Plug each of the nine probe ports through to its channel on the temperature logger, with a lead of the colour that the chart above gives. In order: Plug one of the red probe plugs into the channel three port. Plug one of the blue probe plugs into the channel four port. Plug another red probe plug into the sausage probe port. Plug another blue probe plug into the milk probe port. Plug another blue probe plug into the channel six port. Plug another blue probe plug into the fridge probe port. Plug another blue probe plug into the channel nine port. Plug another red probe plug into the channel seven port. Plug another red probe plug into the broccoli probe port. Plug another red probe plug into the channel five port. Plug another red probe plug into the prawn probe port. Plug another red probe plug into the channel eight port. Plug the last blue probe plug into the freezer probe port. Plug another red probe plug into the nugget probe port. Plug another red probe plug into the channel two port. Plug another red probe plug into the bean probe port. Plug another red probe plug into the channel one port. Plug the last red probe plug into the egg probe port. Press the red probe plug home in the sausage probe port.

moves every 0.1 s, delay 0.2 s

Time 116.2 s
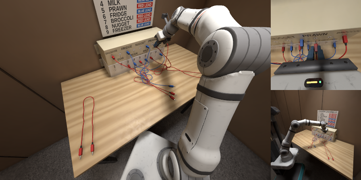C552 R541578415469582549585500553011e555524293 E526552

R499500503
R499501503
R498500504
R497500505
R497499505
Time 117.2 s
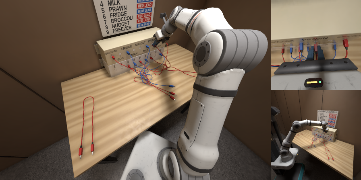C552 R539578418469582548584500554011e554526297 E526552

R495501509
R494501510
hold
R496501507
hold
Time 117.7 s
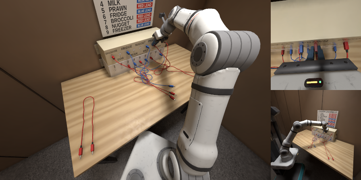C552 R538578420469582548584500554011e554528299 E526552

hold
R498501503
R500500499501500501500
R501500499
R501500499500500500500
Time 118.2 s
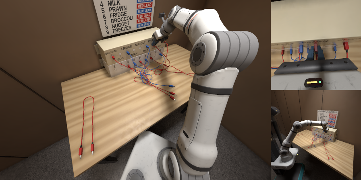C552 R538578420469582548584500554011e554528299 E526552

hold
hold
R501500499500500500518
hold
hold
R500499500
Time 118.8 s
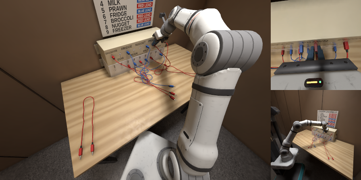C552 R539578420469581549584500554013e554527298 E526552

R501499499
R504496494500501500500
R510493487500503500500
R520487475500508500500
R529485466499514500500
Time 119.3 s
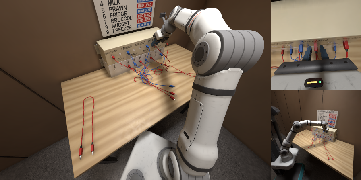C552 R539578419469581549585500553029e554527297 E526552

R539487462499522500500
R546493464499529499500
R548502471499534499500
R546508478500536499500
R544513484500537499500
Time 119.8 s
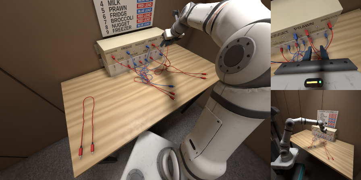C552 R555573403485582556597501526029e556517278 E526552

R543514485499537499500
R543514486499537500500
R543515486499537500500
R543516485499537499500
R542516484499537499500
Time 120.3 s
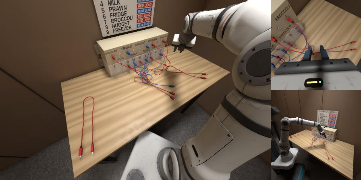C552 R578578394521582554593500464029e556515271 E526552

R542516484500538499500
R543516484500538499500
R542516483500537499500
R542517482499537500500
R542517481499537500500
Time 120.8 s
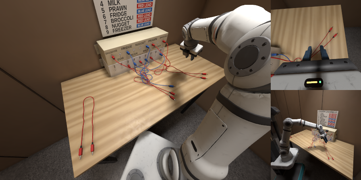C552 R599586386549582530552500415029e557517278 E526552

R541518482499537500500
R541519481500536499500
R539521482500535499500
R534526484500530500500
R526528487499524500500
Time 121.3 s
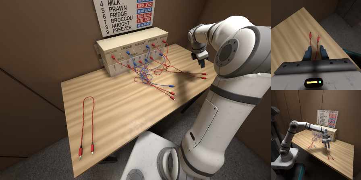C552 R620595376557582494490500400029e565524292 E526552

R516525492500515500500
R507518496500507499500
R502510499
R500503500500500500500
hold
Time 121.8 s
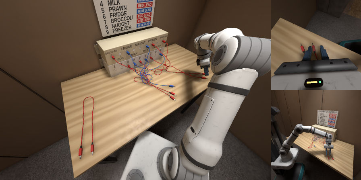C552 R632607370551582474455500411029e572532301 E526552

hold
hold
hold
R503504501500495500500
R506508503500489500500
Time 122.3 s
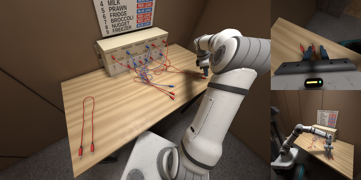C552 R632608371551582474455500411029e572532302 E526552

R508515503500486500500
R508519504500487499500
R506520502500491499500
R503517501
R500512500
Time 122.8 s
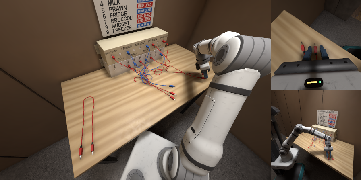C552 R635614372556582484472500404029e573531300 E526552

R500508500
hold
R500500500500500500471
hold
hold
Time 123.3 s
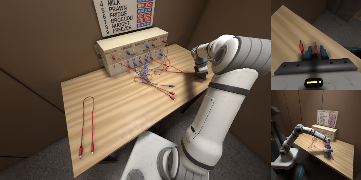C552 R636619372556581485474500403029e573532302 E526552

hold
hold
hold
R500498500501499500500
R500491500500498500500
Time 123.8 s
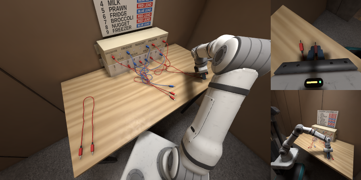C552 R636619372556581485474500403011e573532302 E526552

R499481501500496500500
R495467503500491500500
R491454506500484500500
R483446509500476501500
R476446513500470501500
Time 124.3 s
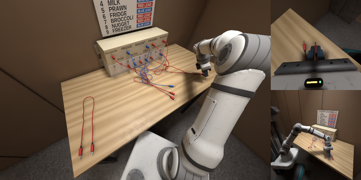C552 R634610373557581490483500401011e572529298 E526552

R470452516500466500500
R467460517501464500500
R466470518501464500500
R464475518500463500500
R463482518500463500500
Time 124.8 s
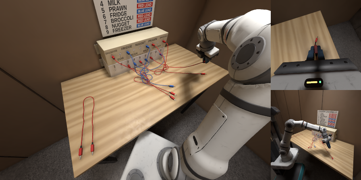C552 R621586381553582522538500408011e564519282 E526552

R462486517500463501500
R461491517500463501500
R460494517500463500500
R460497517501463500500
R459499516501463501500
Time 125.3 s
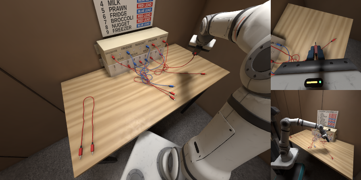C552 R602578390529582549586499449011e560515272 E526552

R458501516500463501500
R457504516500463501500
R454510519500463500500
R452516524500465501500
R454527529500471501500
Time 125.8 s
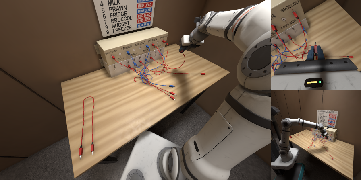C552 R580578398494582557599500511011e560516274 E526552

R459535533500478501500
R465540534500485500500
R470541534500491500500
R477538529500495500500
R482532524
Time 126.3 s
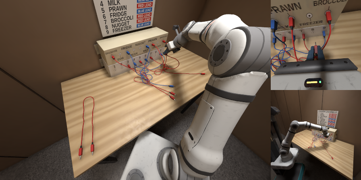C552 R560593413472582550587500550011e561524292 E526552

R488523517
R493515511
R497507505
hold
hold
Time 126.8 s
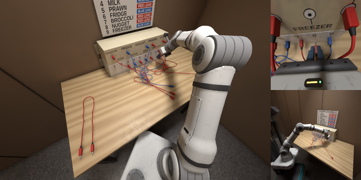C552 R552606423470582549585500553011e559532305 E526552

R500500500
hold
R499500501500499500500
R499500502
R499500503
R498500504
R497500504
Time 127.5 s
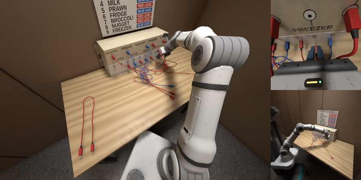C552 R552606424470582549585500553011e559533306 E526552

R496501505
R497500505
R497499505
R496499505500500501500
R496501507
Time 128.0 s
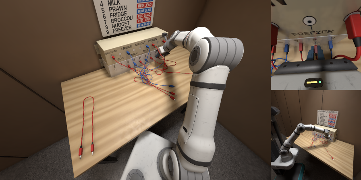C552 R551606426470582549585500553011e559534308 E526552

R496501507501500501500
R496501507
R495501508
R494501509501500500500
hold
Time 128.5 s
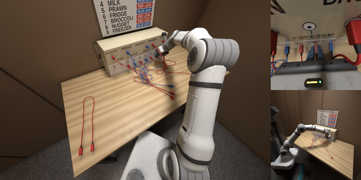C552 R549606428469582548584501553011e559536310 E526552

hold
R499500502
R500500500500500499500
R501500499
hold
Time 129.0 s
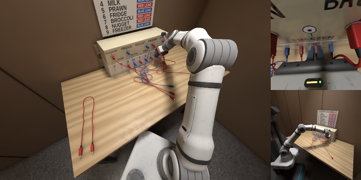C552 R549606428469581549585501553011e558536310 E526552

hold
R501500499499500500518
hold
hold
R500500500500500499500
hold
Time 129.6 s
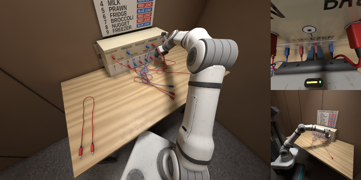C552 R549606428468582549585501553014e559536309 E526552

hold
R501496497
R504491493
R510482485500502499500
R516473475499505499500
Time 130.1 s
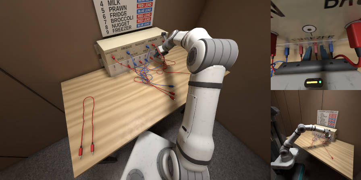C552 R549606428469582549585501553029e559536309 E526552

R520465466498509499500
R522463460497513499500
R522467457495519498500
R520475455492525497500
R515486458490530497500
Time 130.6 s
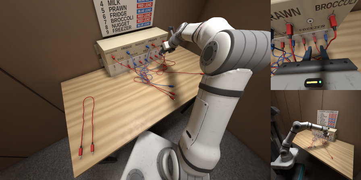C552 R557593415476583550590500543029e559525294 E526552

R510497463490533498500
R506505468491535500500
R503509470492536501500
R502511471493536501500
R502511470495536500500
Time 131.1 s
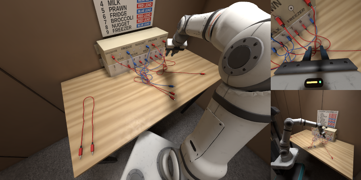C552 R564586395503590544600500492029e555517278 E526552

R502511470497536500500
R501510470499536500500
R501510469500536500500
R501510469501536498500
R502510468502536496500
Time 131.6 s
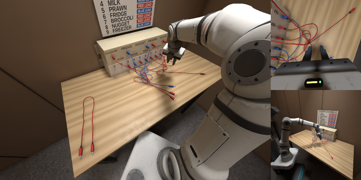C552 R565591380525593529576500435029e552515272 E526552

R501510468502536494500
R501511468502535492500
R501513468502534491500
R501517470501531490500
R501522474500527491500
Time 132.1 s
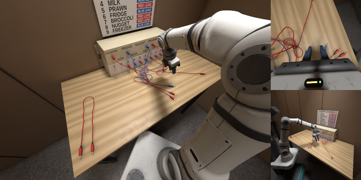C552 R566597363545589510523499403029e549515270 E526552

R500524482499519493500
R501521490499510496500
R501513495
R500506498500501500500
hold
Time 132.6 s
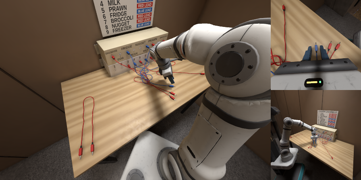C552 R566607352557582490484500401029e547517276 E526552

hold
hold
R501504501
R502508501500499500500
R503515501
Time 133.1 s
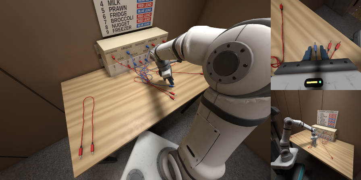C552 R566609352557582490483500402029e547517277 E526552

R503518501
R502519501
R501515501
R500510500
R500506500
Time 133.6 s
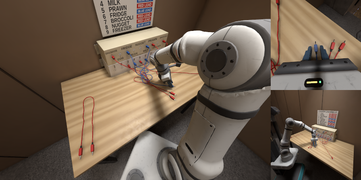C552 R568617352557582490484500401029e547518280 E526552

R500503499
R500501499500499500471
hold
hold
hold
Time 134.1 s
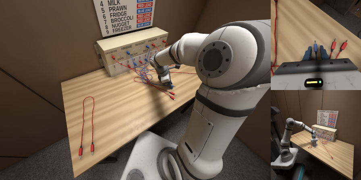C552 R568619352557582491484500401028e546519281 E526552

hold
hold
R500498500
R500491501500499501500
R500480502500496501500
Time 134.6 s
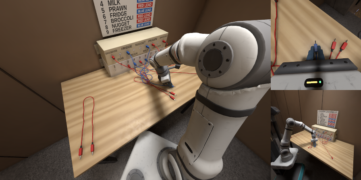C552 R568619352557582491484500401011e546519281 E526552

R500464506501490502500
R500451511501483504500
R499445518500475507500
R499446524499468509500
R498453529498464510500
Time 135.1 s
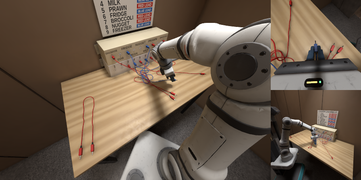C552 R567603356554584501502500400011e548516273 E526552

R498462530497463509500
R497472531497462507500
R497478531497462505500
R498483532498462503500
R498488532499461501500
